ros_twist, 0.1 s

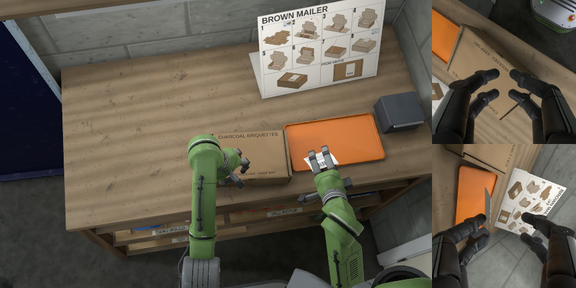R 467 -205 1044, 82 -15 -55, 56 37 74, 53, tips 18 -34 146, 18 34 147, -18 34 147, -18 -34 146. L 505 36 967, 10 -34 -93, -46 81 -35, 14, tips 19 15 147, 18 -15 147, -18 -15 147, -18 15 147. Base. Camera 104 146 2204, 37 -5 -93, -15 -99 -1

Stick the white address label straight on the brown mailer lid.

right_twist: {linear: {x: 0.048, y: 0.108, z: -0.003}, angular: {x: 0.09, y: -0.26, z: -0.13}}
right_gripper: {position: 0.053}
right_thumb: {thumb_x: 0.000, thumb_y: 0.000, thumb_z: 0.000}
right_index: {index_x: 0.000, index_y: 0.000, index_z: 0.000}
right_middle: {middle_x: 0.000, middle_y: 0.000, middle_z: 0.000}
right_ring: {ring_x: 0.000, ring_y: 0.000, ring_z: 0.000}
left_twist: {linear: {x: 0.133, y: 0.045, z: 0.028}, angular: {x: -0.26, y: 0.71, z: 1.05}}
left_gripper: {position: 0.014}
left_thumb: {thumb_x: 0.000, thumb_y: 0.000, thumb_z: 0.000}
left_index: {index_x: 0.000, index_y: 0.000, index_z: 0.000}
left_middle: {middle_x: 0.000, middle_y: 0.000, middle_z: 0.000}
left_ring: {ring_x: 0.000, ring_y: 0.000, ring_z: 0.000}
cmd_vel: {linear: {x: 0.000, y: 0.000}, angular: {z: 0.00}}
